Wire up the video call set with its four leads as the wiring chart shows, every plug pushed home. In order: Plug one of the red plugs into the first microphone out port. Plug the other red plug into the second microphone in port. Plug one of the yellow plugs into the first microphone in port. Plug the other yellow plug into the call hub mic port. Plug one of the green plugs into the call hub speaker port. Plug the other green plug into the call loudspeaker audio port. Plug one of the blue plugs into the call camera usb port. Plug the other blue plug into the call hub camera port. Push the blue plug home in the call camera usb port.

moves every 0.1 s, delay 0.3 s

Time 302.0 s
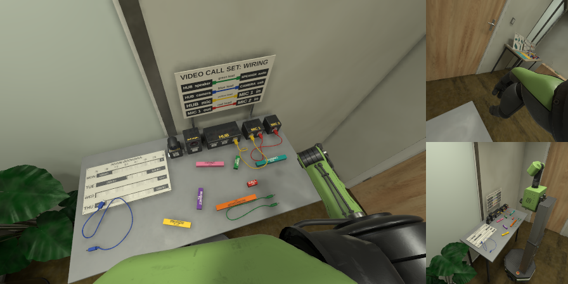C556 R615676311516599501578488438025t515527624i524567626m507567625r490540566e593618254 E491557

hold
hold
R500500500
hold
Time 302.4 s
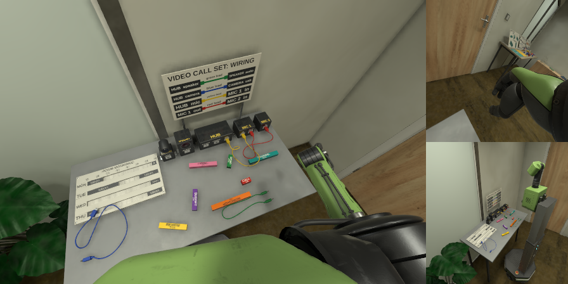C556 R615676311516599501578488438025t515527624i524567626m507567625r490540566e593618254 E491557

hold
R482507498504503502500
R465513497508506504500
R457515496509507506500
R457515496508508506500
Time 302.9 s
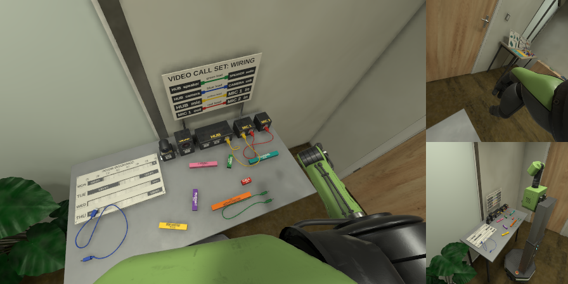C556 R615676311516599501577488438025t515527624i524567626m507567625r490540566e591619254 E491557

R457515496506509507500
R457515497505509507500
R458516498504511507500
R458517498503512506500
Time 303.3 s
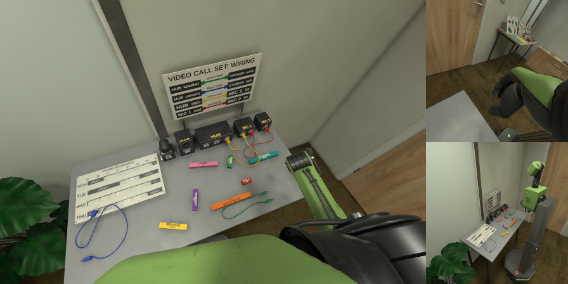C556 R599682310510599511571501430025t515527624i524567626m507567625r490540566e585623250 E491557

R458518498501512506500
R458520498499513506500
R461521498496513504500
R465521499494513503500
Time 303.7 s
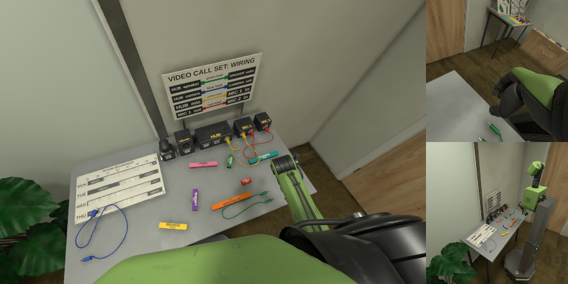C556 R578689308502599517556513419025t515527624i524567626m507567625r490540566e569630250 E491557

R477515500495509502500
R488507501496504501500
R496502500
hold
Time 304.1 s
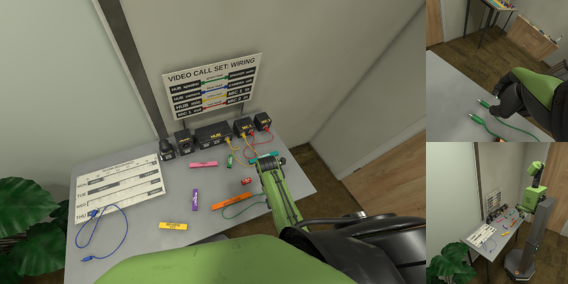C556 R563698307499599511539510409025t515527624i524567626m507567625r490540566e558632256 E491557

R500500499500500500500
hold
hold
hold
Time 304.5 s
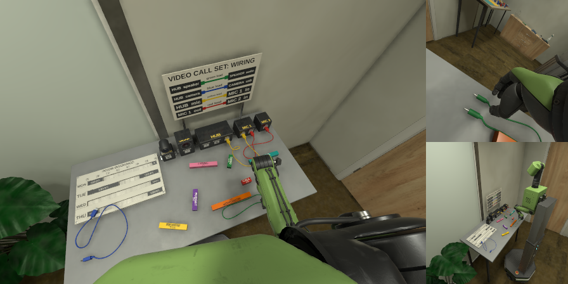C556 R561699307499600508538508408025t515527624i524567626m507567625r490540566e557632257 E491557

R500501501
hold
hold
hold
hold
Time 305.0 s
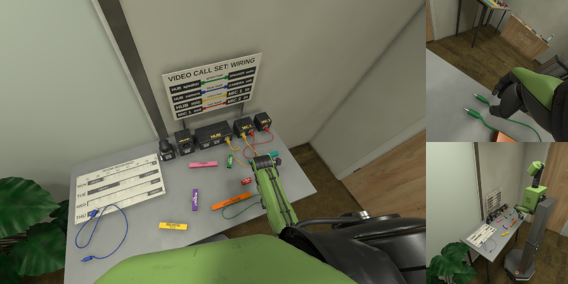C556 R561700307499600508537508408025t515527624i524567626m507567625r490540566e557632257 E491557

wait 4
R505505503495501499500
R510510505490501499500
R512510506488501499500
R512509505489502499500
R508510502494502499500
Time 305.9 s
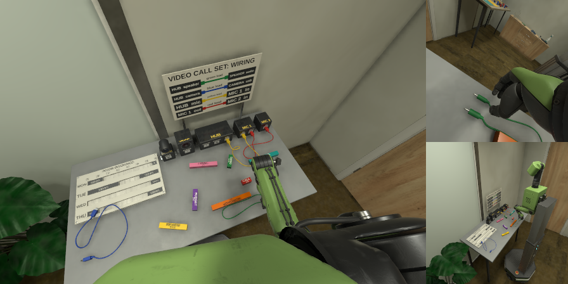C556 R563701308500600503537503407025t515527624i524567626m507567625r490540566e557631264 E491557

R502512500498501500500
R500512499
R500509500
R500507499
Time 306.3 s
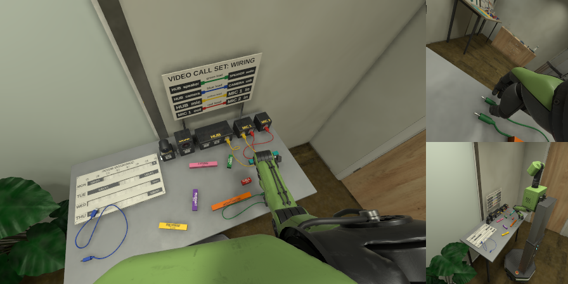C557 R567706308501600490535490407025t515527624i524567626m507567625r490540566e556629273 E491557

Rt500498501
Rt500496502
Rt500495502
Rt500498502i500494500m500496500
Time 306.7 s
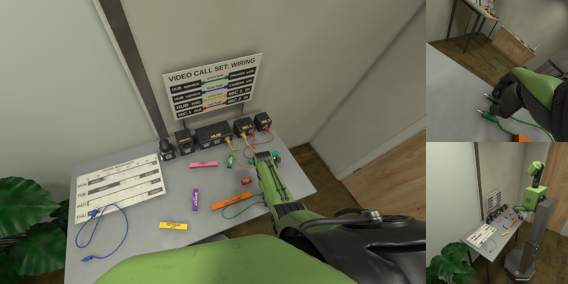C556 R567708310501600491534492406022t515530623i524567626m507567625r490540566e556628275 E491557

Rt500501501i500493500m500495500
Ri500493500m500495500
Rt500502501i499493500m500495500
Rt500502501i499493500m500495500
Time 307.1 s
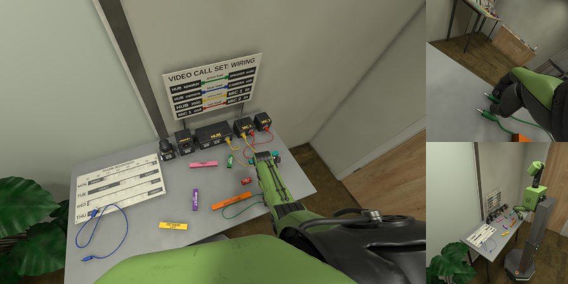C556 R566708310500600492534492406018t515531624i524564626m507566625r490540566e556628275 E491557

Rt500503500i500493499m500495500
Rt500499500i500497499m500494500
Rm500494500
Rt500505499i499496499m499498499
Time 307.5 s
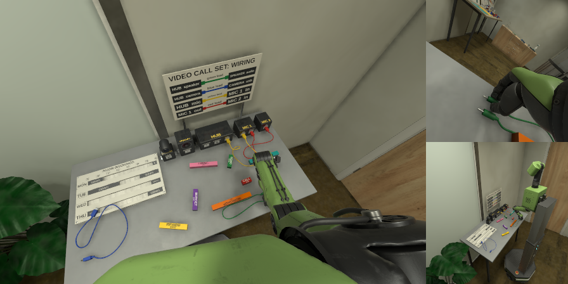C556 R566708310500600492534492406009t515533625i524556626m507559626r490540566e556628274 E491557

Rt501513497i498492498m499495497r500500498
Rt502521493i497489496m499492495r500500497
Rt502523492i497488495m499491495
Rr500500497
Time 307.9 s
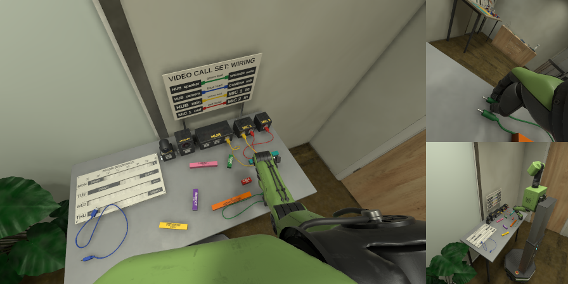C556 R566708310500600492534492406008t515532624i524554626m506556626r490540566e556628275 E491557

Ri498488495r500500497
hold
Rr500500497
hold
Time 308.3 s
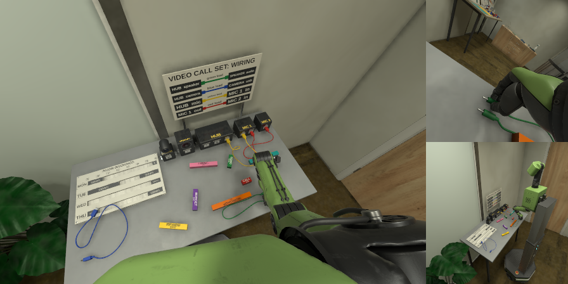C556 R566708310500600492534492406005t515534624i524553626m506555624r490540562e556628275 E491557

R502505495r500501497
R502501495
R502496495
R502488497502499499500r500501498
R501482498507498499500t502515496i497492497m500495498
